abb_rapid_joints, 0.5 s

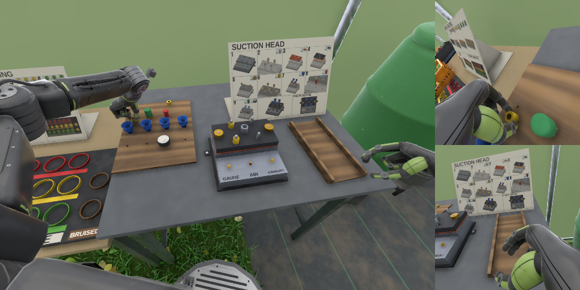R joints 2 61 12 98 -76 66 -170, 445 -350 105, -4 72 -70, 100 8 2, 37, tips 15 21 124, 23 73 125, 7 73 125, -10 40 66, -21 39 59. L joints 92 45 -109 67 62 -84 107, 583 452 34, -1 0 -100, -18 -98 0, 5, tips 15 -31 124, 17 -59 126, 7 -44 70, -10 -40 62, -21 -39 56. Torso joints 363. Base. Head 10 49. Camera 99 14 509, 65 12 -75, 18 -98 0
T_ROB_R: MoveAbsJ [2.1,61.4,12.0,98.5,-76.3,66.1,-170.1], vmax, fine, tool0;
T_ROB_R: g_MoveTo 36.9;
T_ROB_R: Set_thumb [14.9,20.8,124.4];
T_ROB_R: Set_index [23.3,72.7,125.2];
T_ROB_R: Set_middle [6.6,72.6,125.3];
T_ROB_R: Set_ring [-9.8,40.2,65.9];
T_ROB_R: Set_little [-21.0,39.1,59.1];
T_ROB_L: MoveAbsJ [92.2,45.3,-108.7,66.9,61.9,-84.2,106.7], vmax, fine, tool0;
T_ROB_L: g_MoveTo 4.9;
T_ROB_L: Set_thumb [15.0,-31.4,124.0];
T_ROB_L: Set_index [16.6,-59.0,125.7];
T_ROB_L: Set_middle [6.7,-43.5,69.8];
T_ROB_L: Set_ring [-9.9,-40.1,62.1];
T_ROB_L: Set_little [-20.7,-39.3,56.1];
Set_torso [363.3];
Set_base [0.0,0.0,0.0];
Set_head [10.3,48.9];

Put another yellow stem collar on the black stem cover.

T_ROB_R: MoveAbsJ [2.2,61.5,12.0,98.5,-76.3,66.2,-170.0], vmax, fine, tool0;
T_ROB_R: g_MoveTo 37.1;
T_ROB_R: Set_thumb [15.0,20.9,124.4];
T_ROB_R: Set_ring [-9.8,40.1,65.9];
T_ROB_R: Set_little [-21.5,39.2,58.6];
T_ROB_L: MoveAbsJ [99.5,42.6,-108.4,77.0,64.3,-91.9,108.6], vmax, fine, tool0;
T_ROB_L: g_MoveTo 0.0;
T_ROB_L: Set_thumb [17.0,-46.7,119.4];
T_ROB_L: Set_index [18.7,-42.8,120.3];
T_ROB_L: Set_middle [6.7,-43.6,64.5];
T_ROB_L: Set_ring [-9.8,-40.5,57.8];
T_ROB_L: Set_little [-21.0,-40.6,52.4];
Set_torso [362.3];
Set_base [0.0,-0.1,0.0];
